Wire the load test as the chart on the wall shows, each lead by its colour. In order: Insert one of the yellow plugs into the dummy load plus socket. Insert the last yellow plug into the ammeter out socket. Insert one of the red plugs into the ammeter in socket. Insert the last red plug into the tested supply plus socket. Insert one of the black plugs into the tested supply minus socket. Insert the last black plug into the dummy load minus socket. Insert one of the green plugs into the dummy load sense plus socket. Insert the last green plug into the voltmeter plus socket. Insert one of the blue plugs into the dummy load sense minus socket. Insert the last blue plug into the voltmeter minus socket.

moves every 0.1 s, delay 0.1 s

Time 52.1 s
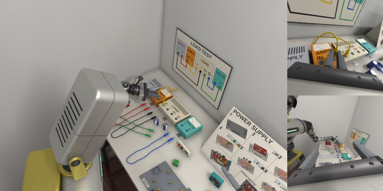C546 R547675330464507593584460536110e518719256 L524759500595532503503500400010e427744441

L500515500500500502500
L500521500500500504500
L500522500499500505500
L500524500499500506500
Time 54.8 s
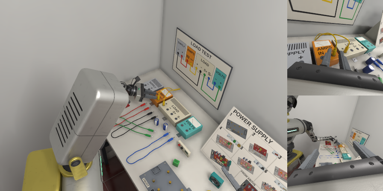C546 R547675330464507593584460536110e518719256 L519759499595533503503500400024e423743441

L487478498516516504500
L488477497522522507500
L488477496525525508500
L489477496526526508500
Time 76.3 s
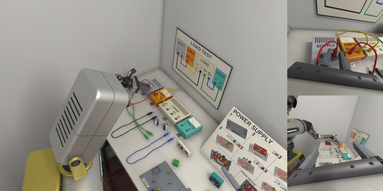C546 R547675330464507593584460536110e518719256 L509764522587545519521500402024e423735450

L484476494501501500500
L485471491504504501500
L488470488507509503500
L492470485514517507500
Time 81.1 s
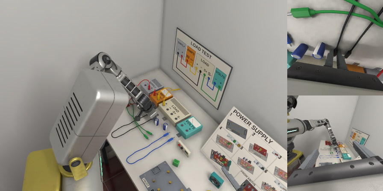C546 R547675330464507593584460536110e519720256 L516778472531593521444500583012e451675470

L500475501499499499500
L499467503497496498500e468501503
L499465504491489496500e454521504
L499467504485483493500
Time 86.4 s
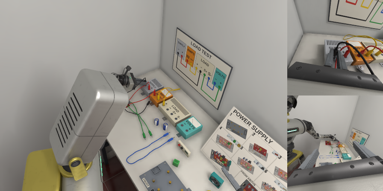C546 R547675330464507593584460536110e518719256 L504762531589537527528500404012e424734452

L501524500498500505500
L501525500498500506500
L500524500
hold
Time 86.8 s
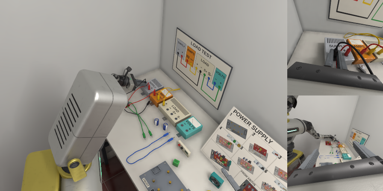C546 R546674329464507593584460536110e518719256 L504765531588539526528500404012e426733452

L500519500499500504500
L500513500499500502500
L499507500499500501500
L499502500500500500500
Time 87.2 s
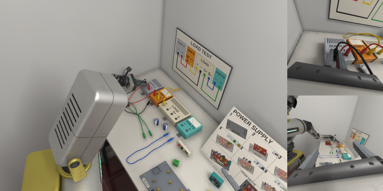C546 R547675329464507593584460536110e518720256 L504765531589538526528500404012e426734452

L499500500500500500500
hold
hold
L499500499500500500512
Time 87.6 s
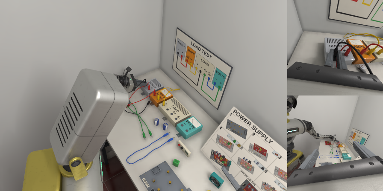C546 R547675330464507593584460536110e519720256 L504765531589538526528500404012e425734452

L498500499
hold
hold
hold
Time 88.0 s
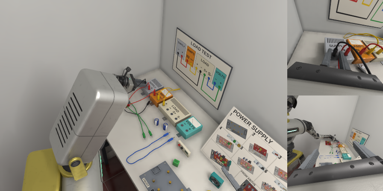C546 R547675330464507593584460536110e519719256 L503764531589538526528500404024e425734451

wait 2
L494496498e495502497
L488488496
L482474493
L480462491500500499500
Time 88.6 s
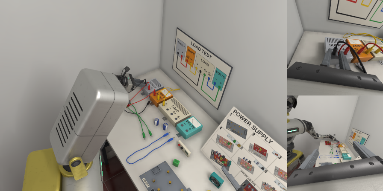C546 R547675330464507593584460536110e519719256 L501762530589538526528500404024e422735450

L487454487498498495500
L498451483494495490500
L512455478487491481500
L523461474482488473500e500522476
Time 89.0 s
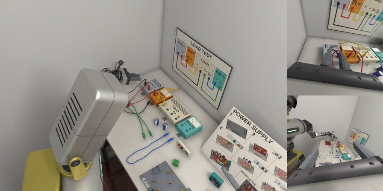C546 R547675330464507593584460536110e518719256 L495744525590533528532494405024e409732447

L532470471478488469500
L537477469475490469500
L541485467472492471500
L542492467471493472500e520520483
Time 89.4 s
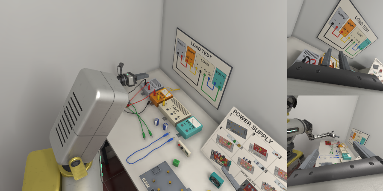C546 R547675330464507593584460536110e518719256 L508730512592504538535451420024e411742437

L540496468470494473500e538531469
L538498470470496474500e558537452
L529500477475497480500e557528453
L519502486482498487500
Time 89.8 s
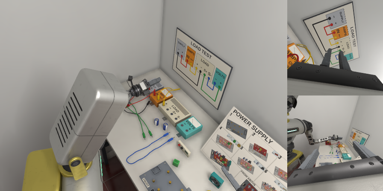C546 R547675330464507593584460536110e518719256 L525727499586487549513412454024e427754424

L508501494490499494500
L502500499497500498500
L500501500
hold
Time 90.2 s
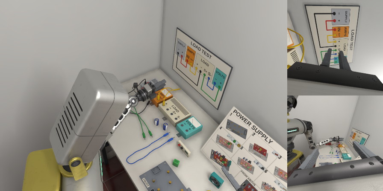C546 R547675330464507593584460536110e519719256 L530728495583485553502405470024e439758414

B499500500
B490500500
B475500500
B461500500
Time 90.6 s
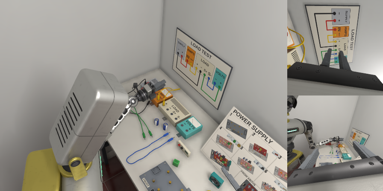C546 R546675330464507593585461536110e517719256 L530728494584485553502405470024e437758414

B456500500
B462500501
B477500501
hold
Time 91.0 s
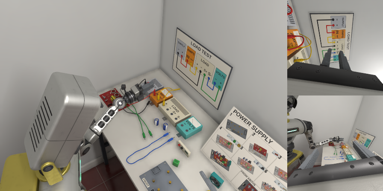C546 R528674326464507593584460536110e501719252 L512728491583485553502405470024e420758410

hold
hold
hold
hold
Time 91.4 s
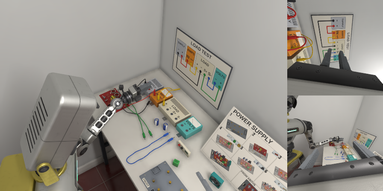C546 R527675326464507593584460536110e499719252 L511728491584485553502405470024e419758410

hold
L500500500
hold
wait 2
L500501499505503502500
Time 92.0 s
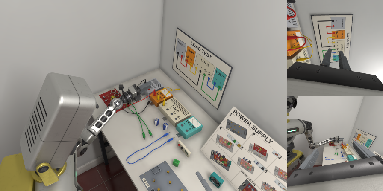C546 R527675326463507593584460536110e499719252 L510728491583485553502405470024e419758410

L500502499509506504500
L499504499511508505500e462482538
L500506499512509506500e478487524
L500507498514509506500e499497507
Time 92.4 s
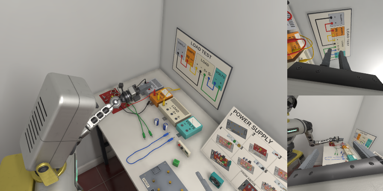C546 R527675326463507593584460536110e499719252 L510729490588483545504409459024e407753421

L500505497516510506500e509503499
L499506497516511506500
L499508497520514508500
L499512496527518512500
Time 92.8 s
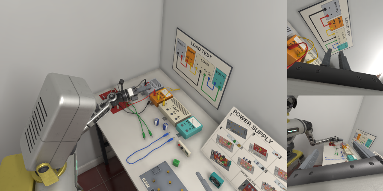C546 R527675326463507593584460536110e499720252 L510732489595484527504421439024e409753423

L499514495532521514500
L498515495533523514500
L499515495534523514500
L499516495534523514500
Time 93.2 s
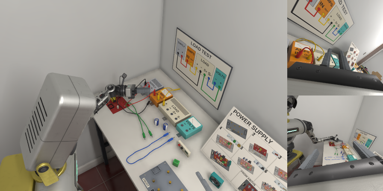C546 R527675326464507593584460536110e499720252 L509737488600498493493454411024e410746435

L499517496534523515500
L499516496533523515500
L499516497533522514500
L499516498534522514500
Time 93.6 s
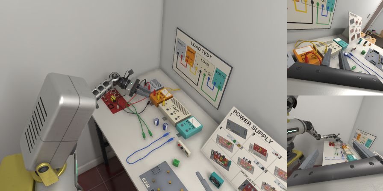C546 R527675326464507593584460536110e499720252 L509744486589530466465498406024e413734449

L499517498534522515500e512476517
L499516499533522515500
L500516499533523514500
L500516500533523514500
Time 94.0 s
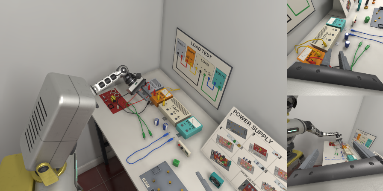C546 R527675326464507593584460536110e499719252 L509751485567565464434530431024e418723457

L500516501533522514500
L501515502533522514500
L501516502533522514500e510495502
L501516503533523514500e510499500
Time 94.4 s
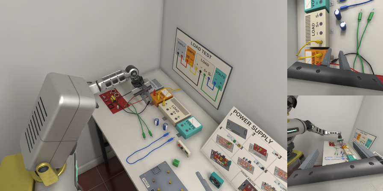C546 R527675326463507593584460536110e499719252 L509758486541590486410537476024e423716461

L501515503533523514500e509501499
L502514504534522514500
L502511504530519512500
L502507503522515509500
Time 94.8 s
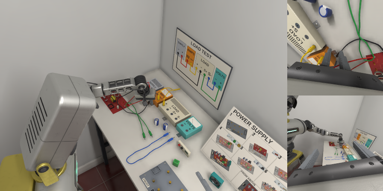C546 R527675326463507593584460536110e499720252 L509765487521595524404516523024e427716460

L501504502514509505500
L500502501506504502500
hold
hold
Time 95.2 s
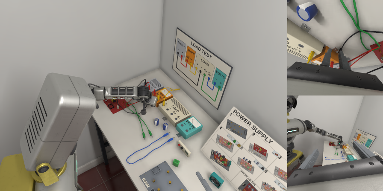C546 R527675326463507593584460536110e499720252 L510767488518589542408500540024e428717460

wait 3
L500501500
hold
L501501499
hold
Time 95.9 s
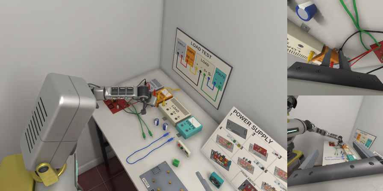C546 R527675326463507593584460536110e499720252 L510767488518589542408500540024e428717460

hold
L499504504500500500496
L498508508
L495512513
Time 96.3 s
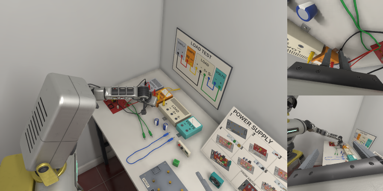C546 R527675326463507593584460536110e499720252 L510768488518589542408500540024e428717460

L494514517
L494512519
L495509518
L498508514
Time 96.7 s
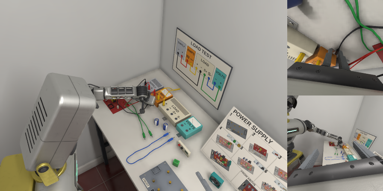C546 R527675326463507593584460536110e499720252 L508773495518589542408500540020e427717460

L500508510
L502508506
L502507504
L502504502
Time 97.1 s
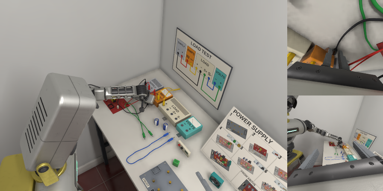C546 R527675326464507593584460536110e499720252 L507777500518589542408500540020e428718459

hold
hold
L500501500500500500480
hold
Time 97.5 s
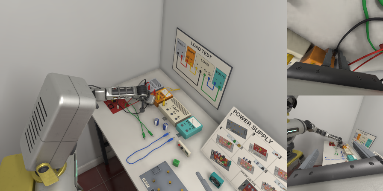C546 R527675326463507593584460536110e499720252 L508778500518589542408500540020e429719459

hold
hold
hold
hold
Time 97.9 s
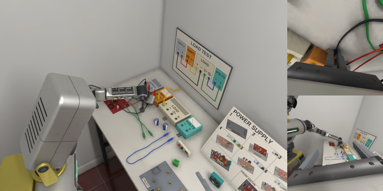C546 R527675326463507593584460536110e499720252 L508778500518589542408500540010e429719459

L502499495
L505497490
L508494486
L508492484
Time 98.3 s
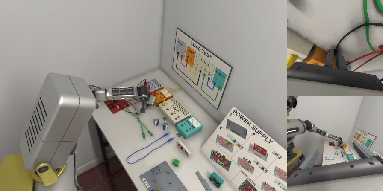C546 R527675326463507593584460536110e499720252 L509777498518589542408500540010e429719459

L505489486
L502487488e500500500
L499483491499498499500e497498501
L498480492496496497500
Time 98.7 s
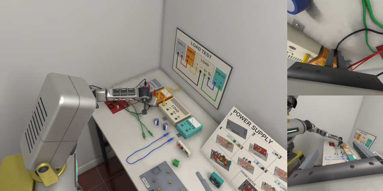C546 R527675326463507593584460536110e499719252 L511772492518589542408500540010e430719459

L499475494490489492500
L501470495484481487500
L503467495481476484500
L504467495480475482500
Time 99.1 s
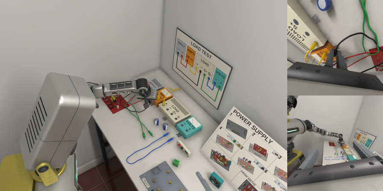C546 R527675326463507593584460536110e499719252 L511760489524592530404519518010e427716460

L506468496479475481500
L508468496479475481500e493502500
L511469495479475482500
L514471494479475482500
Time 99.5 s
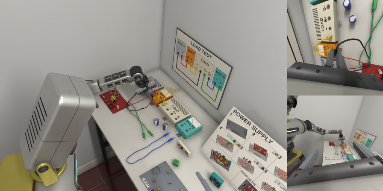C546 R527675326463507593584460536110e499719252 L514746487542590514415544472010e423714461

L517472494480475482500
L520475493480475482500
L525481492479474481500
L528488492479474481500e512524486
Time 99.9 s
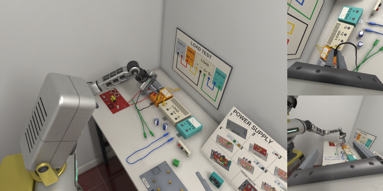C546 R527675326463507593584460536110e499719252 L522734484561579507447548430010e424718460

L528500491480475481500e512530481
L526511492480475481500e509533476
L519521494479474482500e503536471
L512527497479474482500e499538466
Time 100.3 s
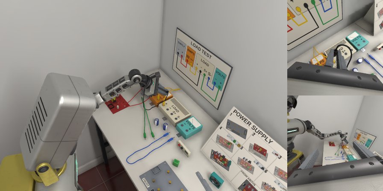C546 R527675326463507593584460536110e499719252 L533736481578561512490530405010e428730452

L506531499481476483500e498537462
L503532500484480485500
L501532500490487491500
L500530500496494496500
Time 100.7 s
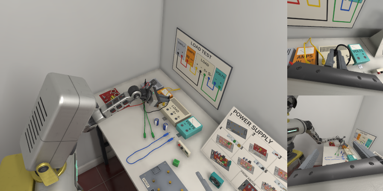C546 R527675326463507593584460536110e499719252 L536749480585547524526502403010e428745437

L500522500
L500514499
hold
hold
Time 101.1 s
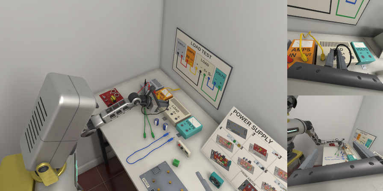C546 R527675326463507593584460536110e499719252 L536758480585545526529500404010e427748432

L500500500
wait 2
L501502499
L502504498
L502506498
L501509499
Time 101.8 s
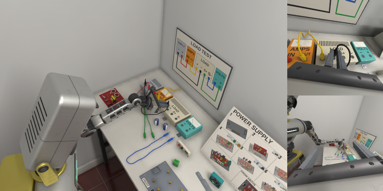C546 R527675326463507593584460536110e499719252 L536759479585545526529500404010e427748431

L500515500499500502500
L501522500499500503500
L502524500498500505500
L501525500498500506500
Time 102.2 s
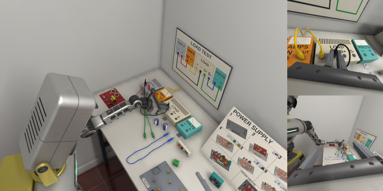C546 R527675326463507593584460536110e499719252 L536762479585546526529500404010e427749431

L501525500
L501524500
L501519500498500504500
L500512500498500503500
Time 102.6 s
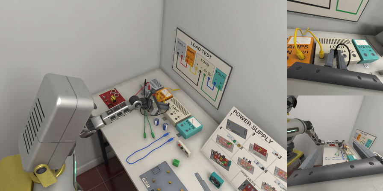C546 R526674325464507593584460536110e499719252 L536762479585546526529500404010e428748431

L500505500499500501500
L500500500
L500499500500500500500
hold
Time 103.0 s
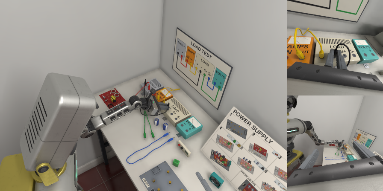C546 R527675326464507593584460536110e499720252 L536762479585545526529500404010e427749431

hold
hold
hold
L500498500
hold
L500497500
hold
hold
L500500500500500500500
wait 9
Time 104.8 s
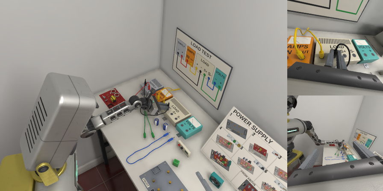C546 R527675326463507593584460536110e499719252 L536762479585546526529500404010e427749431

hold
hold
L500500500500500500511
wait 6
L500502500
